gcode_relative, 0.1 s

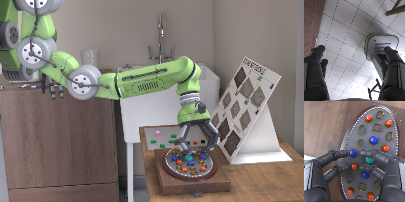R 409 -536 51, -8 -42 -91, -98 17 0, 22, tips 18 -19 131, 18 19 131, -18 18 130, -18 -19 131. L 277 426 87, 0 0 -100, 0 -100 0, 126, tips 18 74 147, 18 -74 147, -18 -74 147, -18 74 147. Base. Camera -367 -1688 541, 46 86 -23, 87 -48 -4

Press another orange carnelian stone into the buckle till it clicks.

T1 G91 G1 X0.0 Y0.2 Z3.5 A0.0 B0.0 C0.0 S21.9
